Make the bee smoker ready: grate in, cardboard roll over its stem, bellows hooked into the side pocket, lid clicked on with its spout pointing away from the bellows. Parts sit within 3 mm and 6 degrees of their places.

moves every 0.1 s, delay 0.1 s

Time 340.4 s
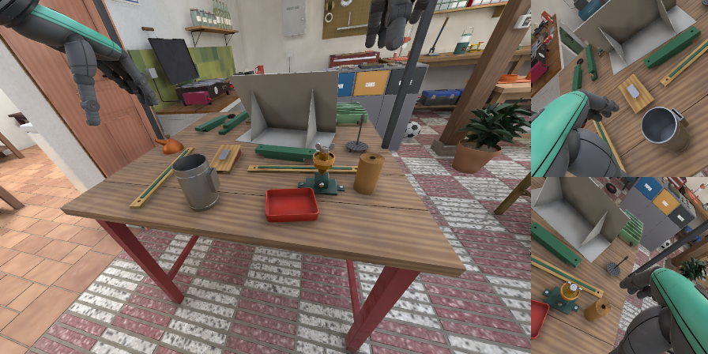C536 R537505320500600500528500596096t515488623i521606624m504606625r487607622l472604602e587495244 L437520331500600500471500404096t515512623i521394624m504394625r487393622l472396602e382528265 E518519

hold
B502501502
B508505507
B517510514
B525515521
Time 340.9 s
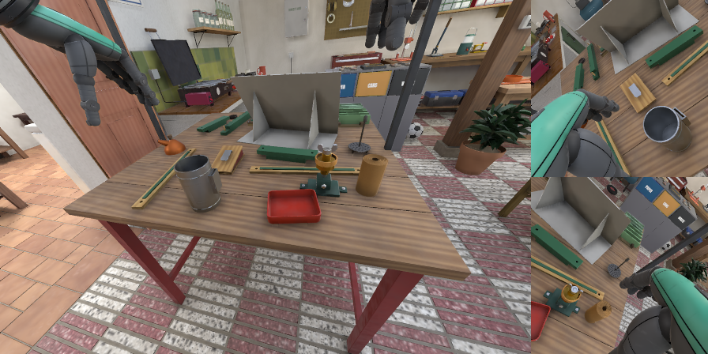C536 R537505320500600501528500596096t515488623i521606624m504606625r487607622l472604602e587495245 L437520331500600501471500404096t515512623i521394624m504394625r487393622l472396602e382528267 E518519

R498502505 L498503505 B530518525
B532520528
B533521528
B531519527
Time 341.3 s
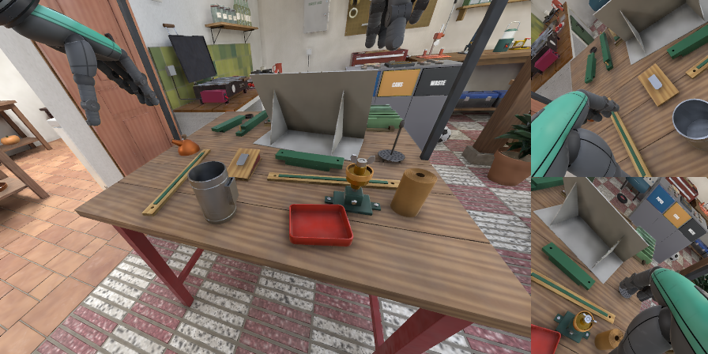C536 R537505320500600500528500596096t515488623i521606624m504606625r487607622l472604602e587494243 L437520331500600500471500404096t515512623i521394624m504394625r487393622l472396602e382528265 E518519

B526516523
B520512518
B513508511
hold
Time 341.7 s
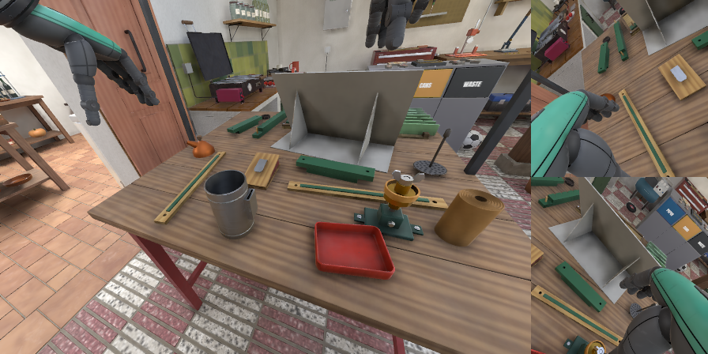C536 R537505320500600500528500596096t515488623i521606624m504606625r487607622l472604602e587494243 L437520331500600500471500404096t515512623i521394624m504394625r487393622l472396602e383528265 E518519

hold
hold
hold
hold
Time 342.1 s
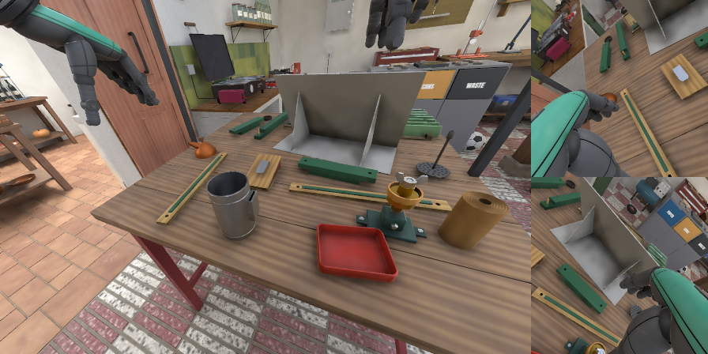C536 R537505320500600500528500596096t515488623i521606624m504606625r487607622l472604602e587495244 L437520331500600500471500404096t515512623i521394624m504394625r487393622l472396602e382528266 E518519

hold
E489493
E467478
E446463
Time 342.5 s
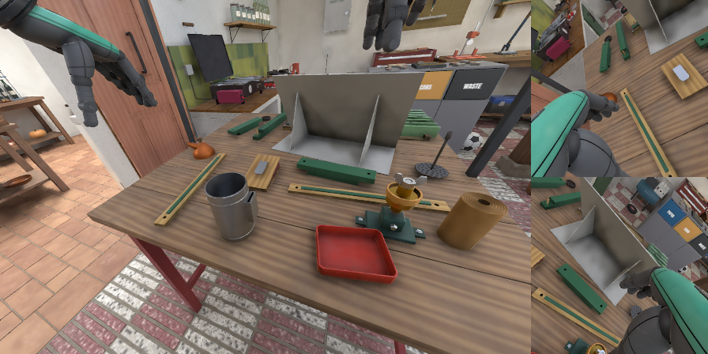C535 R533506321500600500524500597096t515488623i521606624m504606625r487607622l472604602e586495247 L433521328500600500475500403096t515512623i521394624m504394625r487393622l472396602e381528261 E516517

E439458
E454468
hold
hold
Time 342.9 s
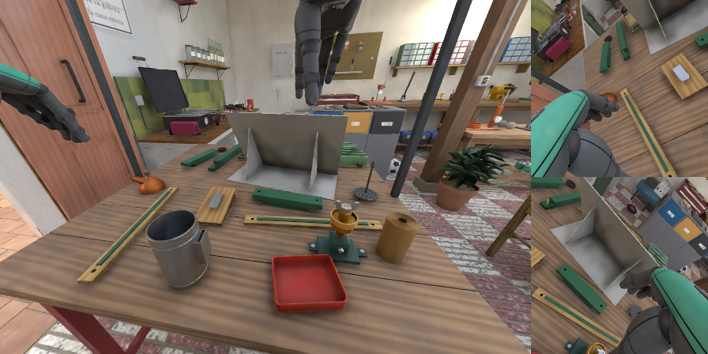C527 R513509325500600500504500600096t515488623i521606624m504606625r487607622l472604602e580498263 L413524312500600500495500400096t515512623i521394624m504394625r487393622l472396602e376531235 E504509

hold
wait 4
Rr500499500
Ri501500500m501500500r500482501l500495503
Ri502500500r501452490l503467506
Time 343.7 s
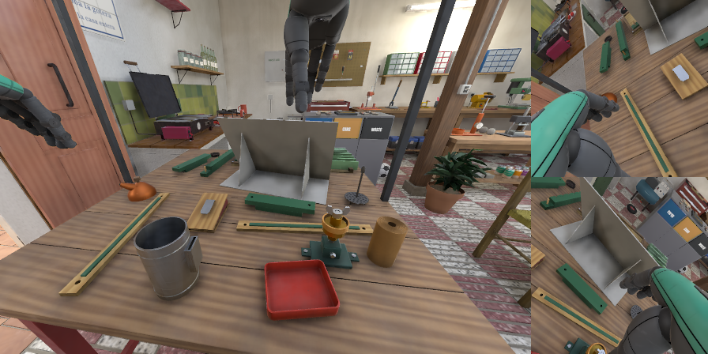C527 R512509325500600500503500600096t515488623i521606624m504606625r487601622l472603603e580498264 L412524311500600500496500400096t515512623i521394624m504394625r487393622l472396602e376532234 E503509

Ri502500500m502500500r502439461l507440489
Rr502459450l507445459
Rr501485464l502474455
Rr501498482l501496472
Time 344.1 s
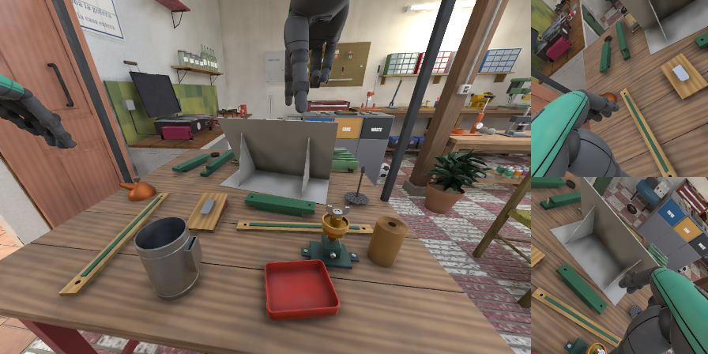C527 R512509325500600500503500600096t515488623i523605624m506606625r490540574l479538570e580498264 L412524311500600500496500400096t515512623i521394624m504394625r487393622l472396602e376532234 E503509

Rl500501491
R501500500t500502501i500495501m500498500r500500496l501500496
R506504504500501500500t500507501i500489501m500492500
R513509511500502500500t500511501i500486501m500488500
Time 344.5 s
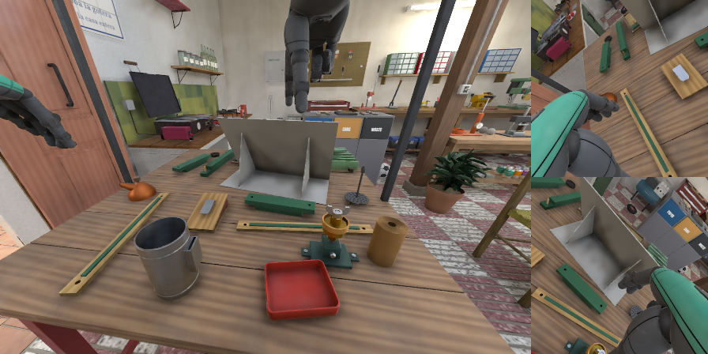C527 R513509326500600500504500600095t515491624i523599625m506603625r490540567l479539560e580499264 L412524311500600500496500400096t515512623i521394624m504394625r487393622l472396602e376532234 E503509

R522515519500503500500t500513501i501488500m500488500
R529520524500504500500t500512500i501489500m500488500
R534522528500505500500t500512500i500489500m500488500
R535523529500506500500t500512500i500491500m500488500
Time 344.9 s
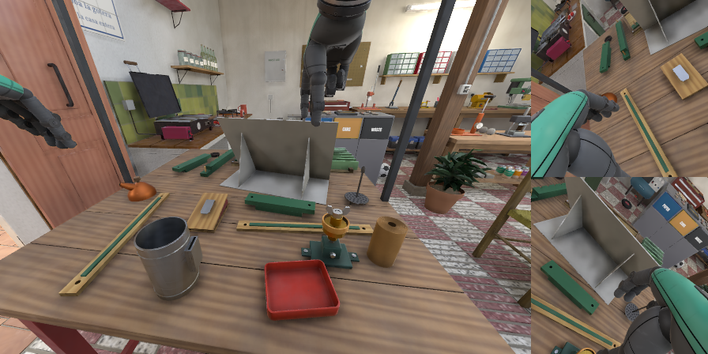C527 R524517335500600500509500600063t515507624i524583626m506587625r490540567l479539559e586504265 L412524311500600500496500400096t515512623i521394624m504394625r487393622l472396602e376532234 E503509

R536522530500506500500t500505500i500495500m500495500
R536521530500505500500t500503500i500497500m500495500
R536521531501505500500t500503500i500499500
R536521531501505500500
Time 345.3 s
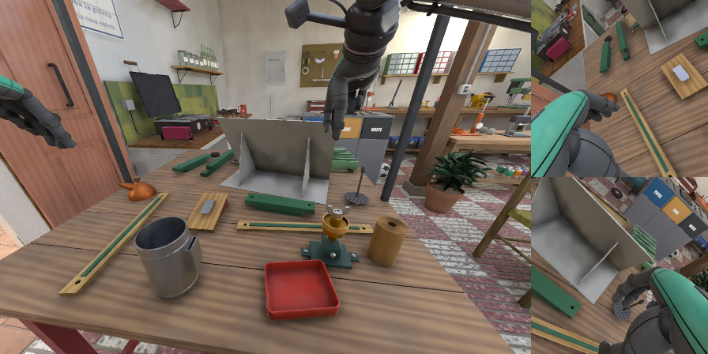C527 R539526349500600500517500599049t515514625i524577626m506578625r490540567l479539559e591510267 L412524311500600500496500400096t515512623i521394624m504394625r487393622l472396602e376532234 E503509

R537520531500506500500t500504499i500497499m500498499r500501499
R537520531500506500500t500501500i500500499m500499500
R536521530501505499500i500501500
R536522530501505499500
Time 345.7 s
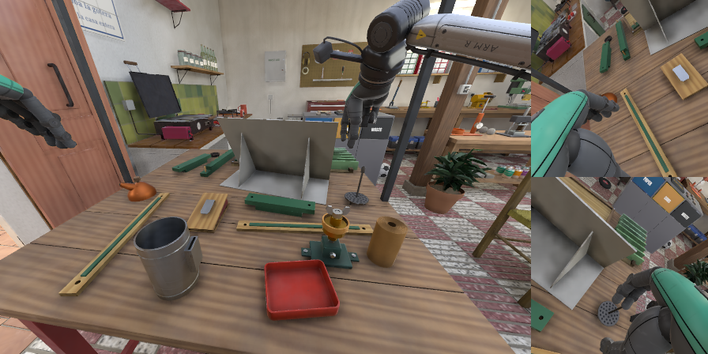C527 R555535362500600500525501597046t515516624i524577625m506577625r490540566l479539559e592515270 L412524311500600500496500400096t515512623i521394624m504394625r487393622l472396602e376532234 E503509

R536522530501506500500
R535523529500506500500
R532524527500505500500
R528525525501504500500
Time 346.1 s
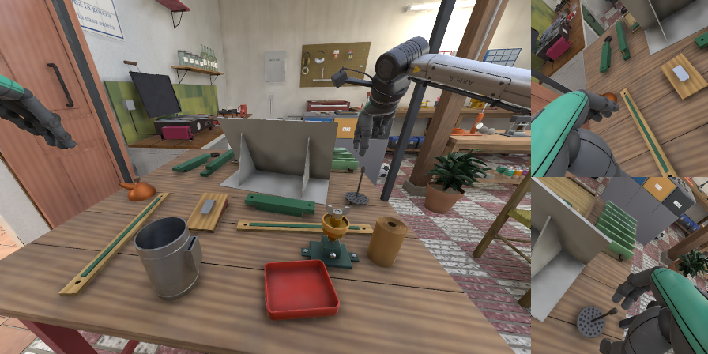C527 R569545374500600499532501595046t515516625i524578625m506577625r490541566l479539559e588520274 L412524311500600500496500400096t515512623i521394624m504394625r487393622l472396602e376532234 E503509

R522521519501504500500
R515514513501503499500
R508507506
hold
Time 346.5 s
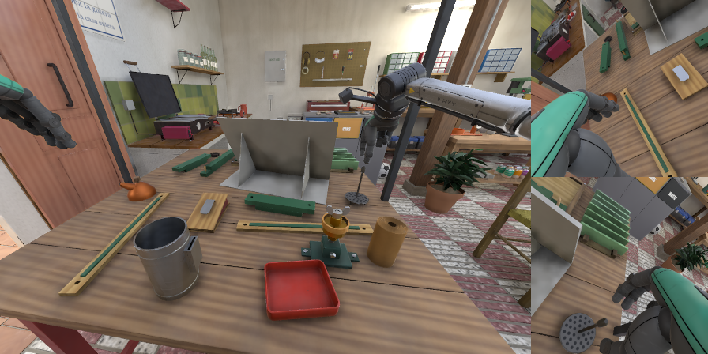C527 R576552381500600500536500593046t515516625i524578625m506577625r490541566l479539559e585524276 L412524311500600500496500400096t515512623i521394624m504394625r487393622l472396602e376532234 E503509

hold
hold
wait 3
R500498499
hold
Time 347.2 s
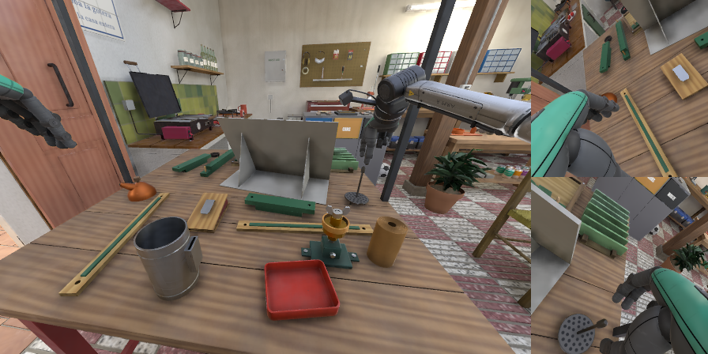C527 R576552381500600500536500593046t515516625i524578625m506577625r490541566l479539559e586524276 L412524311500600500496500400096t515512623i521394624m504394625r487393622l472396602e376532234 E503509

hold
R499500500
R499501500t500503500i500498500m500498500
R500507501t500508500i500492500m500492500
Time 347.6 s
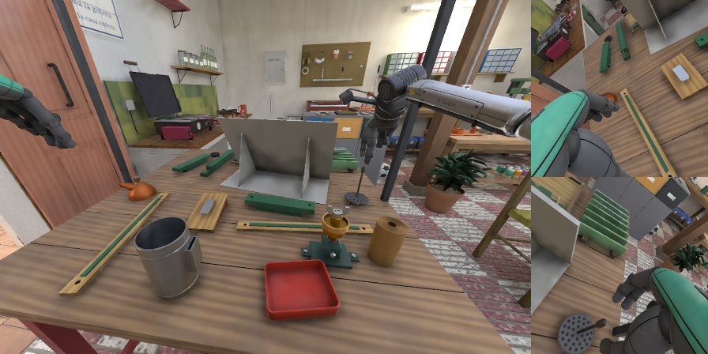C527 R576552381500600500536500593046t515516625i524578625m506577625r490541566l479539559e586524276 L412524311500600500496500400096t515512623i521394624m504394625r487393622l472396602e376532234 E503509

R501515501500500501500t500505500i500495500m500496500
R501519501t500508499i499496500m500496499
R501518501t500501500i500498500m500498500
R500516500t500504500i500495500m500495500
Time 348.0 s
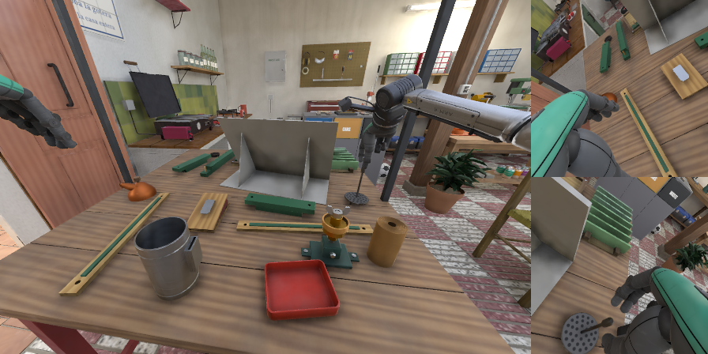C527 R576558381499600500536500593032t515524624i523571625m506571625r490541566l479539559e588527276 L412524311500600500496500400096t515512623i521394624m504394625r487393622l472396602e376532234 E503509

R500513499t500501500i500499500m501500500
R500508499t501514497i499493499m500494498r500500499l500501499
Rt500501500i500498500m500499500r500500501l500500501
Rt500504499i500497499m500498499r500499500l500500501
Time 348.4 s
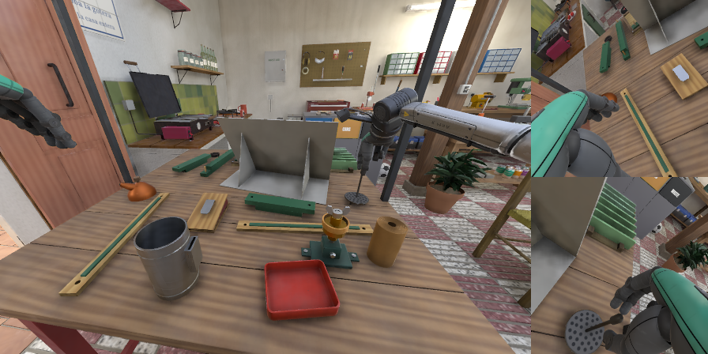C527 R576563381499600500536500593019t516532623i523566625m506566624r490540565l479539559e589528276 L412524311500600500496500400096t515512623i521394624m504394625r487393622l472396602e376532234 E503509

R500499500t500510497i500494498m500494498r500500497l500500498
Rt499499501i500499501m500499501r501500500l501500500
Rt499498502i500499501m500499502r500500501l500500501
Rt499498502i500499501m500498502
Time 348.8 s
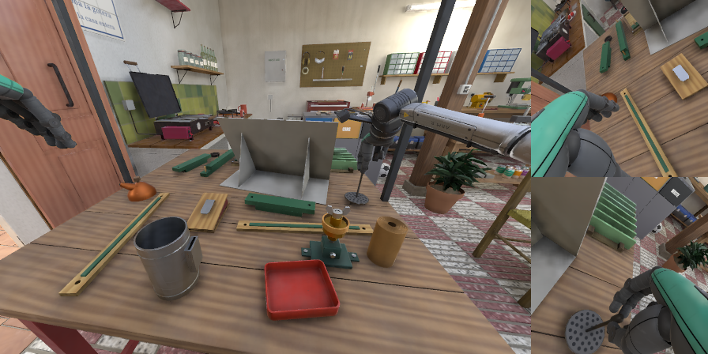C527 R576563381499600500536500593014t515534623i523563625m506563624r491540565l479539559e589528276 L412524311500600500496500400096t515512623i521394624m504394625r487393622l472396602e376532234 E503509

Rt500503500i500495500m500496500
Rt500505500m500495500
Rt500504500i500495500m500495500
Rt500504500i500495500m500495500
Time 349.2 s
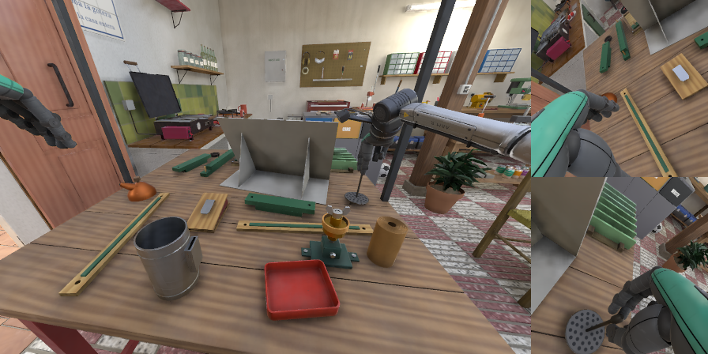C527 R576563381499600500536500593008t515536624i523558625m506559625r490540566l478539560e589528276 L412524311500600500496500400096t515512623i521394624m504394625r487393622l472396602e376532234 E503509

Rt500499500i500495500m500499500
Rt500501500i500497500m500499499
Rt501506498i500499499m500497498l501500499
Rt501510497i499498498m500495498r500500497l501500497
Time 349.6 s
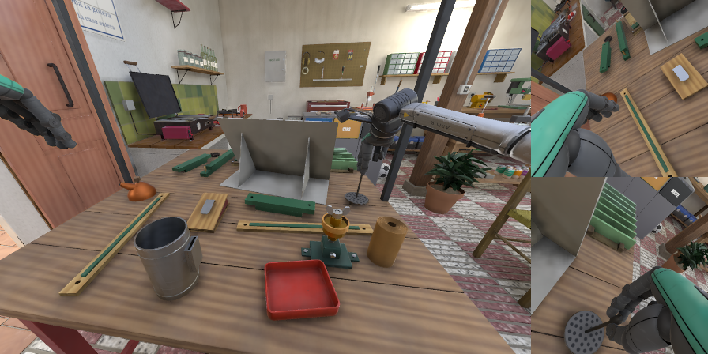C527 R576563381499600500536500593005t515535625i524555626m506557625r490540566l478539560e589528276 L412524311500600500496500400096t515512623i521394624m504394625r487393622l472396602e376532234 E503509

hold
R500498500i499497499r500500497l501500497
R500489500r500500497l501500497
R499478499r500500497
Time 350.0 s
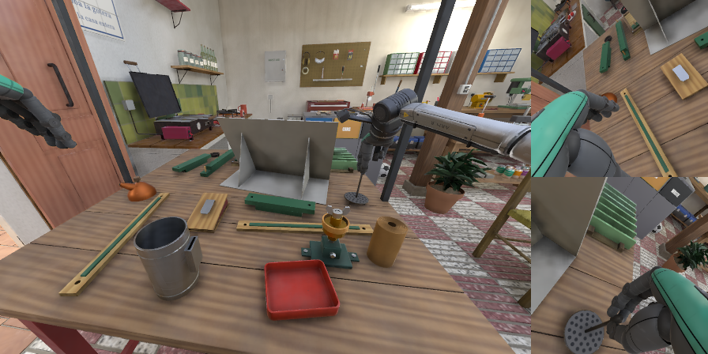C527 R576562381499600500536500593004t515537624i523555625m507557625r490540563l479539556e588528276 L412524311500600500496500400096t515512623i521394624m504394625r487393622l472396602e376532234 E503509

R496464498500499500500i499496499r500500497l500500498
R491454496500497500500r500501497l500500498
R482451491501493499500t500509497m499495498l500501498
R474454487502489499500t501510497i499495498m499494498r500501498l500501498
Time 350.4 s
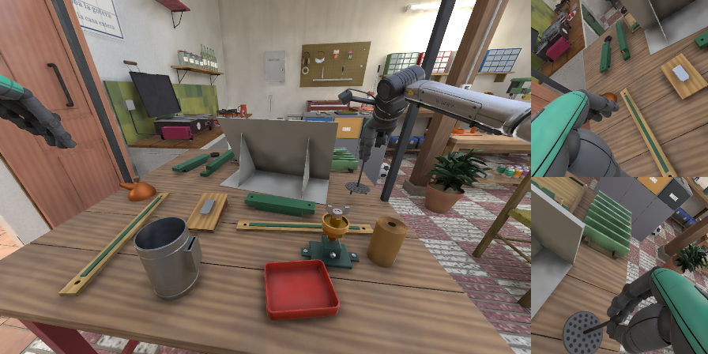C527 R574547380499600500533500594004t515537624i523555625m507557625r490540559l479539553e584521276 L412524311500600500496500400096t515512623i521394624m504394625r487393622l472396602e376532234 E503509

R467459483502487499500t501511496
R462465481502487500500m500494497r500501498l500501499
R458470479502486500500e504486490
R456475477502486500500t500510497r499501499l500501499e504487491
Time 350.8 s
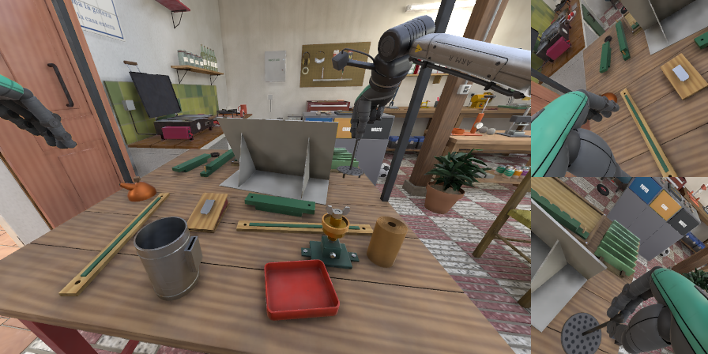C527 R559531373500600504515496599000t516541623i523553625m506555625r490541557l478541552e585515273 L412524311500600500496500400096t515512623i521394624m504394625r487393622l472396602e376532234 E503509

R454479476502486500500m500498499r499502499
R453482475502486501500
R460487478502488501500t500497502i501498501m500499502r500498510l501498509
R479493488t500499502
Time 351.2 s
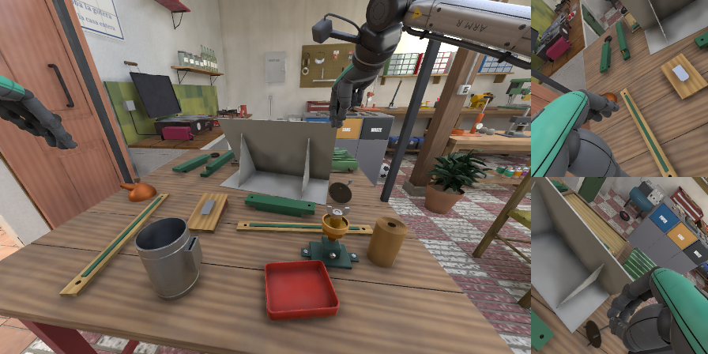C526 R540522363499600507495493600000t515543622i523553625m506552624r490543556l478541551e586511271 L412524311500600500496500400096t515512623i521394624m504394625r487393622l472396602e376532234 E503509

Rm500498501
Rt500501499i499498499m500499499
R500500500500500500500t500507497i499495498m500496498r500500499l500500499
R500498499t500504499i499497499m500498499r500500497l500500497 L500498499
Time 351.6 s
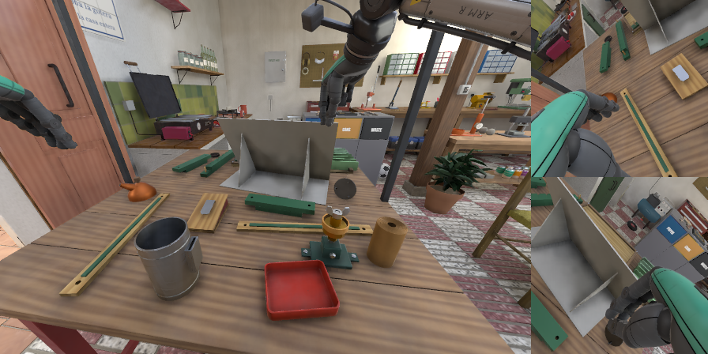C526 R537521361499600508492492599000t515541624i524551625m506551625r490540566l479539560e586511271 L412524311500600500496500400096t515512623i521394624m504394625r487393622l472396602e376532234 E503509

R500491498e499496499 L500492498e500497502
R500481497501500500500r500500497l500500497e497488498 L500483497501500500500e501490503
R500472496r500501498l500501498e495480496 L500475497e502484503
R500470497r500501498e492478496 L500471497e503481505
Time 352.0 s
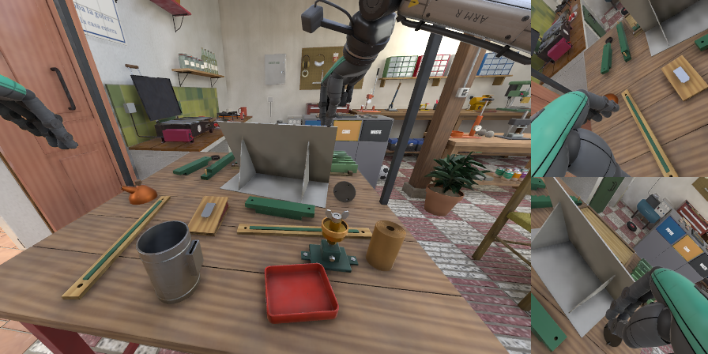C525 R537520362499600509492491599000t515542624i524551625m506551625r490540562l478540556e585511272 L412524313500600501496501400096t515512623i521394624m504394625r487393622l472396602e377533238 E503509

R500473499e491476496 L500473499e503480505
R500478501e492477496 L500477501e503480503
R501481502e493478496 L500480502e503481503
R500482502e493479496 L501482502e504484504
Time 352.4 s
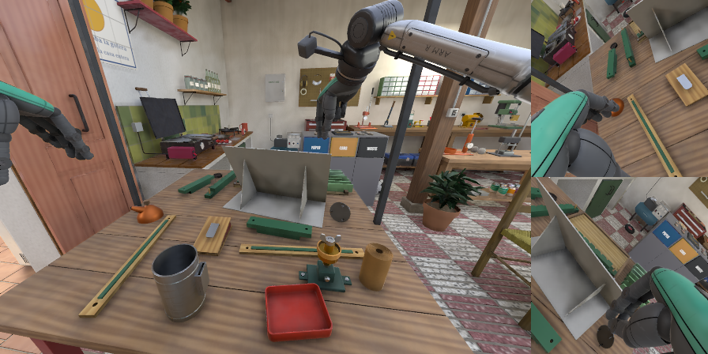C522 R537523370499600508492491599000t515542624i524551625m506551625r490541561l478540555e581515278 L413526320500600501496501400096t515512623i521394624m504394625r487393622l472396602e378538247 E503509

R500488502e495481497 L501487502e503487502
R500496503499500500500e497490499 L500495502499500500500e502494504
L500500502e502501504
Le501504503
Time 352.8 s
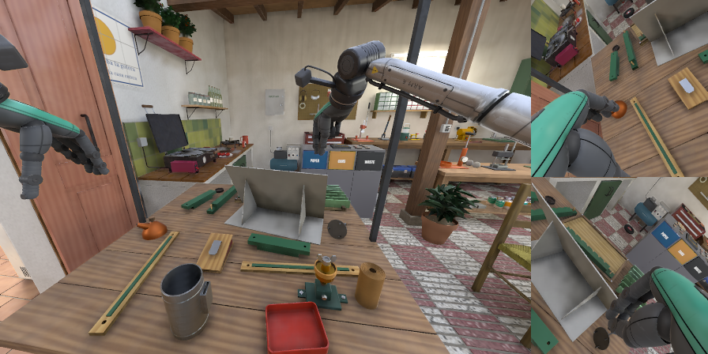C519 R538529376499600508492492599000t515542624i524551625m506551625r490541561l478540555e579521283 L413532326500600500496500400096t515512623i521394624m504394625r487393622l472396602e380545254 E503509

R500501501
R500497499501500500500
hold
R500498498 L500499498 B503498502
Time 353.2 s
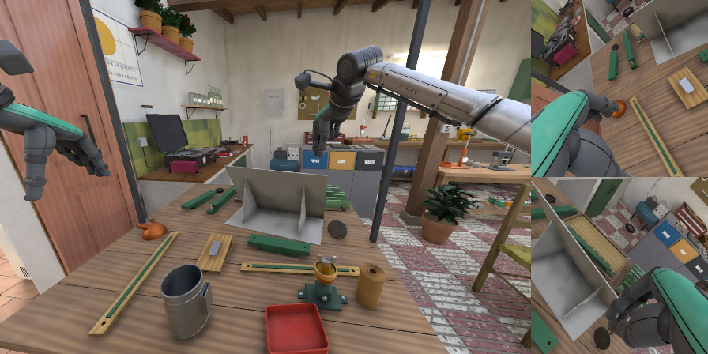C519 R538529375499600508492492599000t515542624i524551625m506551625r490541561l478540555e580520282 L413532326500600500496500400096t515512623i521394624m504394625r487393622l472396602e380545254 E503509

B509493507
B518486513
B526481519
R504502504 B531477522
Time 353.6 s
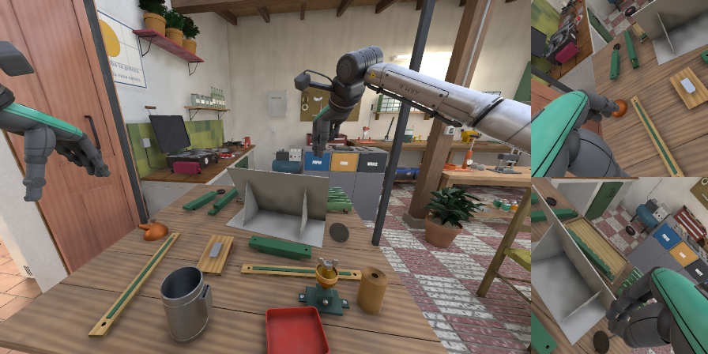C519 R537528375499600508492492599000t515542624i524551625m506551625r490541561l478540555e581521285 L413532326500600500496500400096t515512623i521394624m504394625r487393622l472396602e381545255 E503509

B534475524
B534475525
B533476524
B528479521
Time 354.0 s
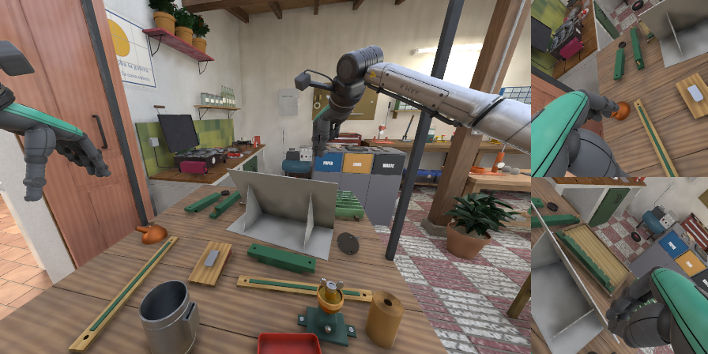C519 R538529375499600508492492599000t515542624i524551625m506551625r490541561l478540555e580520284 L413532326500600500496500400096t515512623i521394624m504394625r487393622l472396602e380545254 E503509

B523483517
B516488512
B508494506
hold
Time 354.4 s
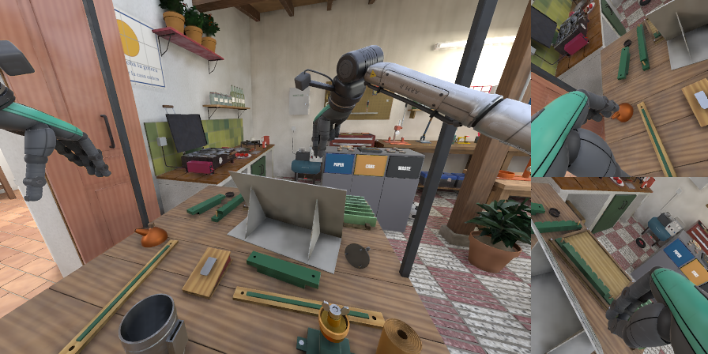C519 R538529375499600507492492599000t515542624i524551625m506551625r490541561l478540555e579520281 L413532326500600500496500400096t515512623i521394624m504394625r487393622l472396602e379545253 E503509

hold
hold
hold
hold
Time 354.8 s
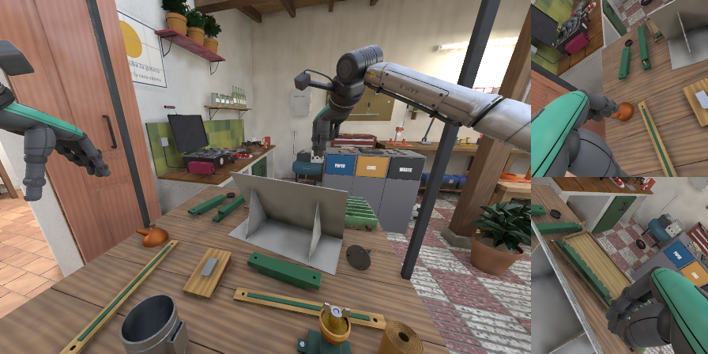C519 R538529375499600508492492599000t515542624i524551625m506551625r490541561l478540555e580520282 L413532326500600500496500400096t515512623i521394624m504394625r487393622l472396602e380545254 E503509

Rt500503499i500499500m500498499
Rt499493502i501510503m499494494
Rt499474504i501527504m498487479r500500501
Rt498463502i496539501m499489463r500500502l500500501
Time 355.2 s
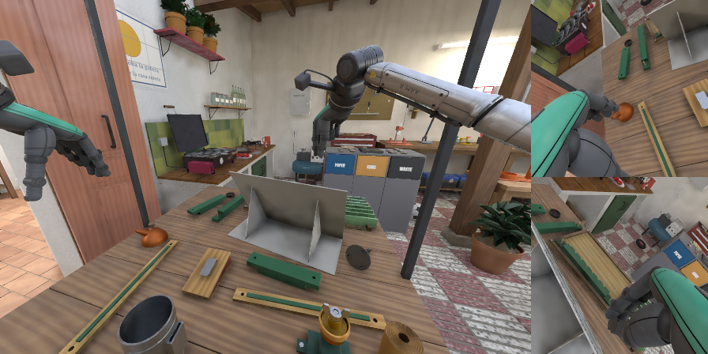C519 R538529375499600508492492599000t515538626i524558628m506547621r490541561l478540555e580520282 L413532326500600500496500400096t515512623i521394624m504394625r487393622l472396602e380545254 E503509

Rt501460498i493540496m501499461l500500502
Rt502473496i495525495r500500502
Rt501482496i495514496r500500502l500500502
Rm500502497r500500502
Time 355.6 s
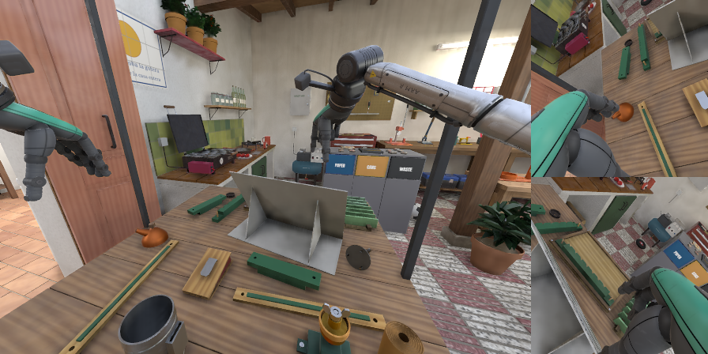C519 R538529375499600508492492599062t516494625i519601625m506542578r490541563l478540557e580520282 L413532326500600500496500400096t515512623i521394624m504394625r487393622l472396602e380545254 E503509

Ri497503499m500502497r500500502
Rl501499501
R503500499t500508501i499496501r500499501l501499501
R513503497500501500500t500511501i500491501
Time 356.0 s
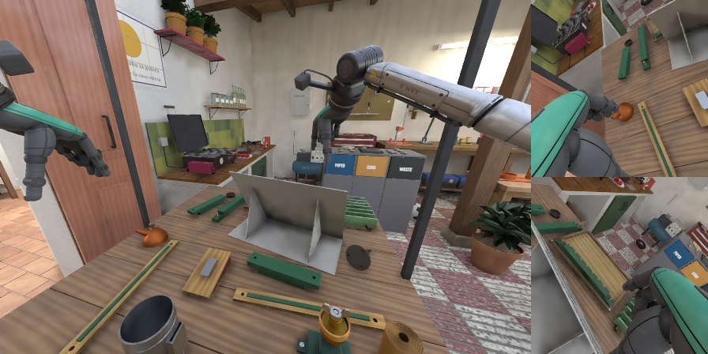C519 R538529375499600508492492599070t515489623i515605624m506544574r490541565l478540559e580520282 L413532326500600500496500400096t515512623i521394624m504394625r487393622l472396602e380545254 E503509

R525508495500503499500t500513501i500488501
R537514493500505499500t500512500i500490500
R543520492501506498500t500511500i500489500
R544527493501505497500t500512500i500489500
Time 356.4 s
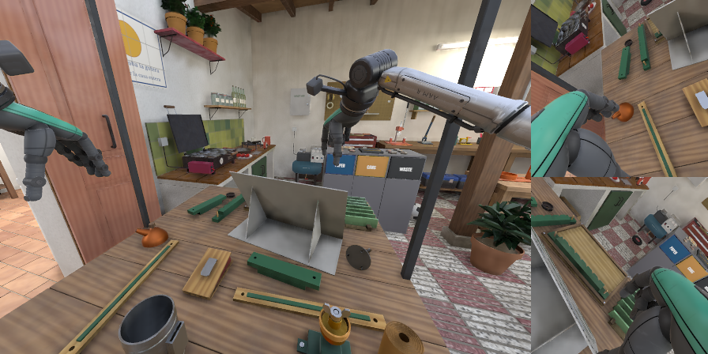C519 R549533373501600508497492600047t515505625i515590626m506544574r490540566l479539559e592524278 L413532326500600500496500400096t515512623i521394624m504394625r487393622l472396602e380545254 E503509

R542532494501504496500t500512500i500489500
R539536496501504495500t500504500i500494500
R536539498501503495500t500503500i500496500m500500499
R532542499501501494500t500498500i500499500m500499500
